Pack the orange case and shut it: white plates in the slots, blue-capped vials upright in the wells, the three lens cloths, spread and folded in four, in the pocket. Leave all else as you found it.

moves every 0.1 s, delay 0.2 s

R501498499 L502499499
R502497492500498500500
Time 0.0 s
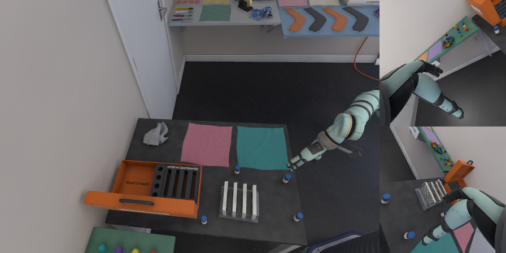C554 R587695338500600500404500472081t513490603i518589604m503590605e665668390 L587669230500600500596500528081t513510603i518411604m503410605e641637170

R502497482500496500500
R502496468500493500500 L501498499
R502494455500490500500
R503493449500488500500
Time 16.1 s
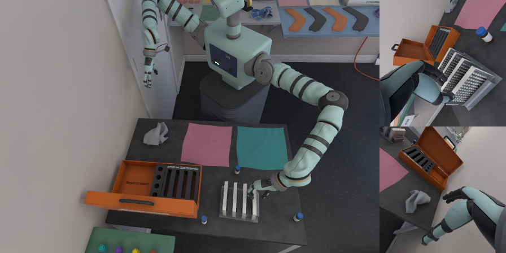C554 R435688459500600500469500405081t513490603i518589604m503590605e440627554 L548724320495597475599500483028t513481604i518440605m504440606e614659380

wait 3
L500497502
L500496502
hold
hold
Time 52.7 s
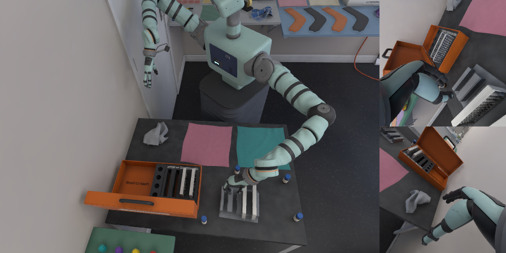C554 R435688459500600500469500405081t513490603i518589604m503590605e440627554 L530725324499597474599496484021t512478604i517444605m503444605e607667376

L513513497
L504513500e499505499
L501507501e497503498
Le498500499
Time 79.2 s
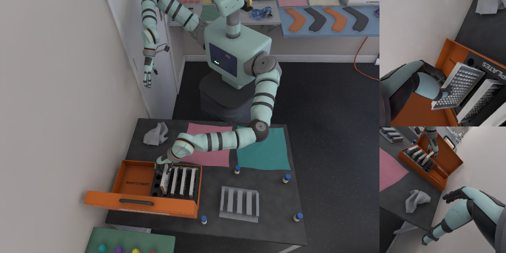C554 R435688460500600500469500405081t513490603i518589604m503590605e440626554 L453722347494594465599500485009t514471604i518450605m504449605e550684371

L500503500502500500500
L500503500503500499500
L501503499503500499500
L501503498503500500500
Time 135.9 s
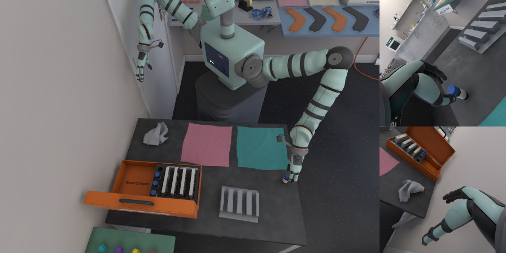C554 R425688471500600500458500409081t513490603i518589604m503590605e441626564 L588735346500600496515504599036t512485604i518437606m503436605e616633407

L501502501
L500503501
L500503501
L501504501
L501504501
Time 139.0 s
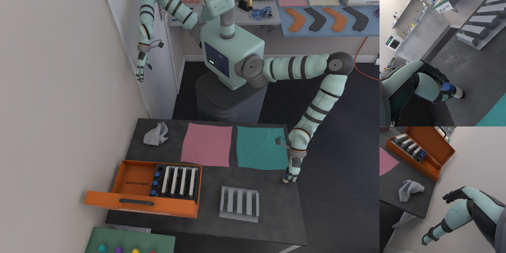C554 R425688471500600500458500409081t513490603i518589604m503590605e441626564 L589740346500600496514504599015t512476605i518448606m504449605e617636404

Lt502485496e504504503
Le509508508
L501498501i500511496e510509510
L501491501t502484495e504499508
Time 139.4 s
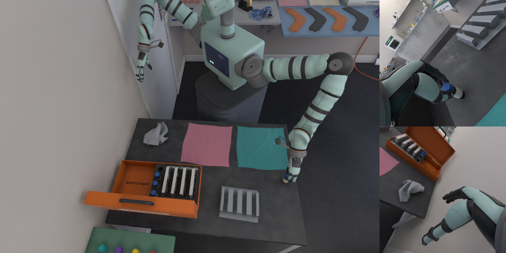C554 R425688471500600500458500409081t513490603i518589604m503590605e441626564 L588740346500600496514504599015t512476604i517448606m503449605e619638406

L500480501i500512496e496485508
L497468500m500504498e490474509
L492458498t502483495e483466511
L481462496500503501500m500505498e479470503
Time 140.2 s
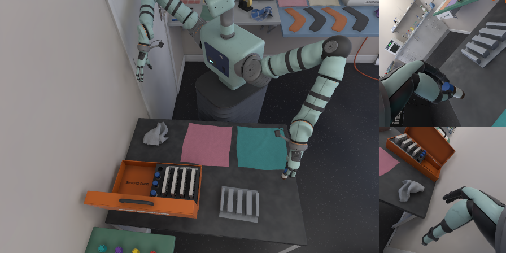C554 R425689471500600500458500409081t513490603i518589604m503590605e441626564 L578721343499600496521504598015t512476604i519448606m503449605e609623407

L454492486499510501500e485503478
L454491487499510501500e485505479
L454491488499509501500e484505479
L454491487499509501500e484507478
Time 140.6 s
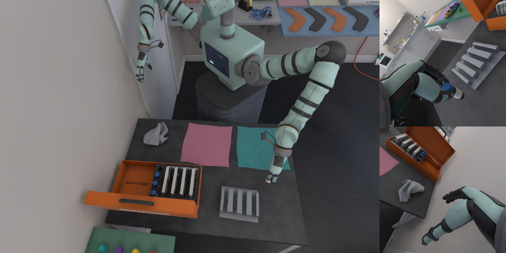C554 R425688471500600500458500409081t513490603i518589604m503590605e441626564 L560719338499600497534504594015t512476604i517448606m503449605e603623400

L453490486500509500500e486511478
L453491489500509500500e491518478
L452492493499509501500
L451493498499509501500
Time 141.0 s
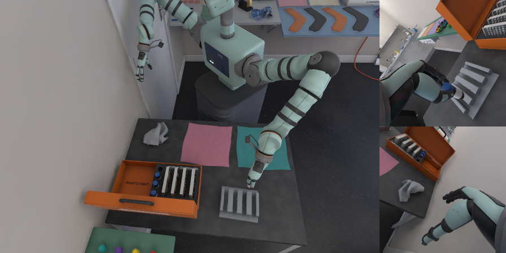C554 R425689471500600500458500409081t513490603i518589604m503590605e441626564 L537715331499600497548503588015t512476604i517448606m503449605e594628388

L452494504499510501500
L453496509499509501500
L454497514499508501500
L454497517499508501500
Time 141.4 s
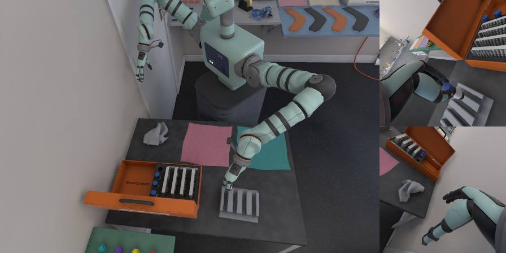C554 R425688471500600500458500409081t513490603i518589604m503590605e441626564 L515714332498600497560503580015t512476604i517448606m503449605e596652376

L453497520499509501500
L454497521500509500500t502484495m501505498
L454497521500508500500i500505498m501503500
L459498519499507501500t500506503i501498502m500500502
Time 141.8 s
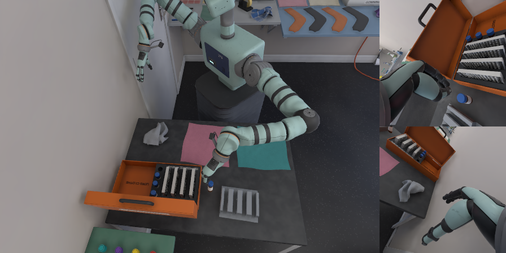C554 R425688471500600500458500409081t513490603i518589604m503590605e441626564 L495713339497600497569504572000t513465602i517457603m503453603e584674368

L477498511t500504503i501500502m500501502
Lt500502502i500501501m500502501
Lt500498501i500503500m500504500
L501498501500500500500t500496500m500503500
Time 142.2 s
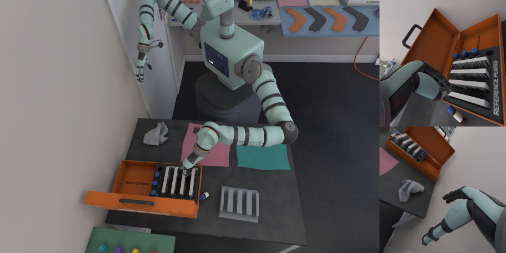C554 R425689471500600500458500409081t513490603i518589604m503590605e441626564 L481713345497600497575504566001t513468604i518456605m504455605e574680365

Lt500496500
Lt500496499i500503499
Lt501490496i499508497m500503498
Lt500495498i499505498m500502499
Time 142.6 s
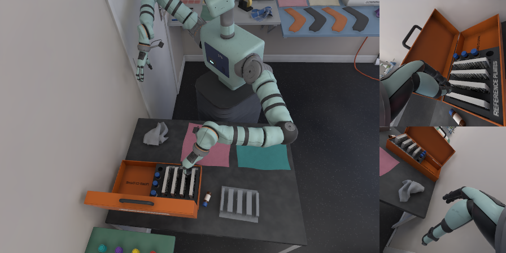C554 R425688471500600500458500409081t513490603i518589604m503590605e441626564 L481713345497600497575504566000t513466605i518457606m504458605e573680365

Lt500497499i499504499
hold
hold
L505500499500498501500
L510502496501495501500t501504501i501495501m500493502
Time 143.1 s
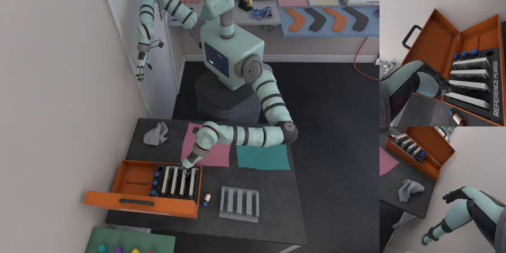C554 R425688471500600500458500409081t513490603i518589604m503590605e441626564 L481713345497600497575504566000t512466604i517458605m504459605e574680365

L515504493502492502500t500522503i501477503m499476504
L519505491503489503500t500536501i502462501m500461501
L520506490503488503500t500535499i500468500m500468500
L520505489503488503500i499477497m501482498
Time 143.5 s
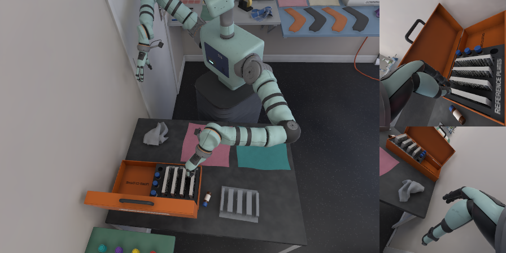C554 R425688471500600500458500409081t513490603i518589604m503590605e441626564 L485715342495600499568504573019t512476607i518446608m503445608e579679366

L520506490503489503500m500490498
L519506490503489502500
L518507490503488502500m500496499
L515509490502489502500
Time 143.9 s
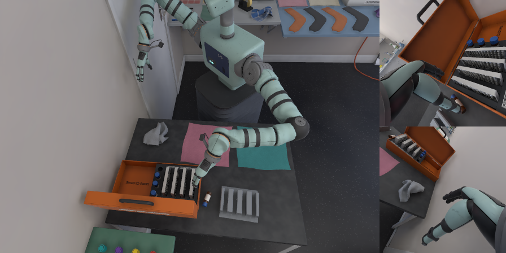C554 R425688471500600500458500409081t513490603i518589604m503590605e441626564 L494718337490599503554503584075t512505605i518417606m503418606e586676368

L510513490501493502500
L506517491
L502519492
L500519492
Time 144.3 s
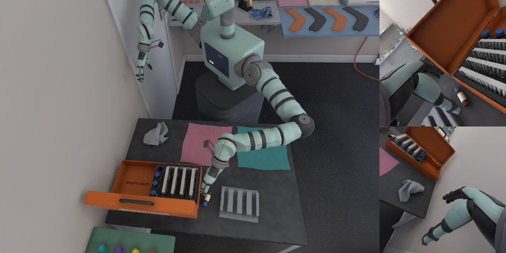C554 R425688471500600500458500409081t513490603i518589604m503590605e441626564 L499723333486599504542502591078t512506605i518416605m503416605e588677369

L499520493
L498520495
L498520497
L499520498
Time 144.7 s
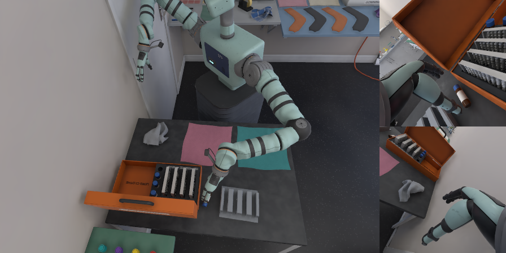C554 R425688471500600500458500409081t513490603i518589604m503590605e441626564 L499733329486599504542502591078t512506605i518416605m503416605e586684369

L500518499
L500515500
L500512501
L500508501
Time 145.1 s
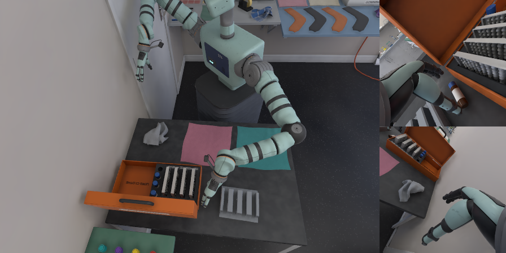C554 R425688471500600500458500409081t513490603i518589604m503590605e441626564 L498742327486599504542502591078t512506605i518416605m503416605e585689370

L500503501
hold
hold
hold
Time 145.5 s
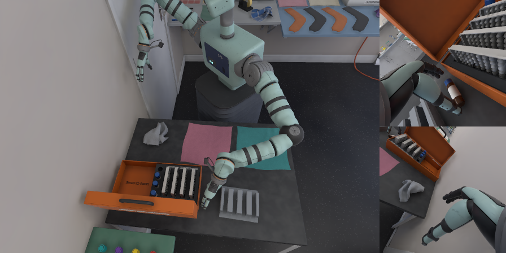C554 R425688471500600500458500409081t513490603i518589604m503590605e441626564 L498746327486599504542502591078t512506605i518416605m503416605e584691370

L500500501
L500502501
L501503501
L501503501
L500503501
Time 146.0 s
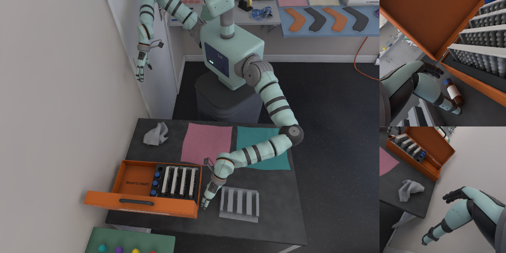C554 R425688471500600500458500409081t513490603i518589604m503590605e441626564 L498747327486599504542502591078t512506605i518416605m503416605e584692370

L500504501
L500504501
L500504501
L500504501500500499500
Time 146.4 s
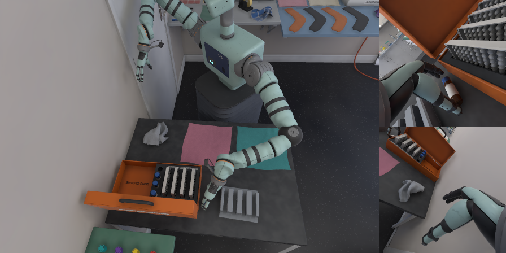C554 R425688471500600500458500409081t513490603i518589604m503590605e441626564 L498750327486599504542502591078t512506605i518416605m503416605e584694371

L500503502
L500502502
hold
L501499501
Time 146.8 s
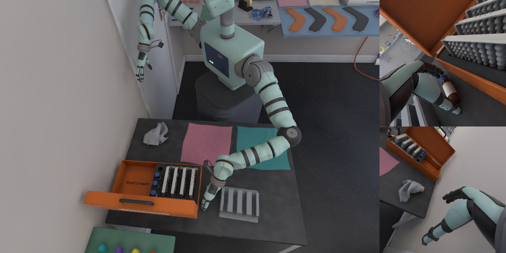C554 R425688471500600500458500409081t513490603i518589604m503590605e441626564 L498752328487599504542502591078t512506605i518416605m503416605e583695371

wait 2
Lt500499500i500501500m500501500
Lt500496500i500505500m500505500
Lt500496500
Lt500496500i500504500m500505500
Lt500496500i500504500m500505500
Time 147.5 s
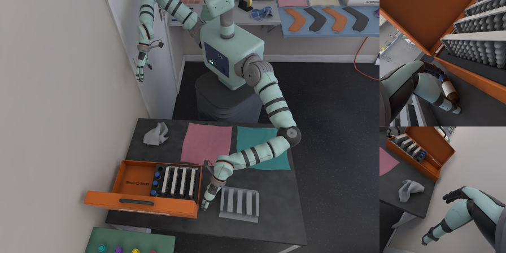C554 R425688471500600500458500409081t513490603i518589604m503590605e441626564 L498752328487599504542502591072t513503605i518419606m503418605e583695371

Lt500496500
Lt500499500i500501500m500501500
Lt500494501i500503501m500501500
Lt500488501i500506501m500503500
Lt500486501i500507501m500504500
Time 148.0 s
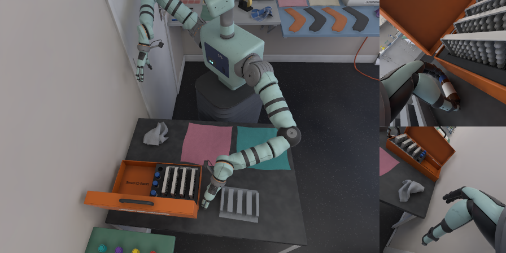C554 R425688471500600500458500409081t513490603i518589604m503590605e441626564 L498752328487599504542502591065t513500605i518423606m504423605e583695371

Li500508500m500505500
hold
hold
hold
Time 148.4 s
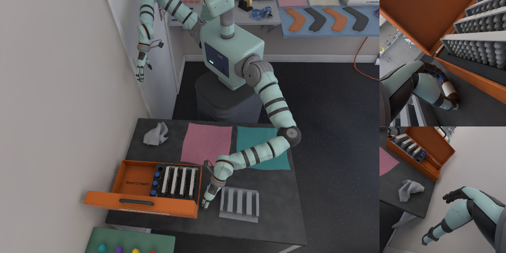C554 R425688471500600500458500409081t513490603i518589604m503590605e441626564 L498752328487599504542502591063t513498605i518423606m504423605e583695371

L501495503
L503491507500499500500
L505491512500497501500
L506494517500494500500
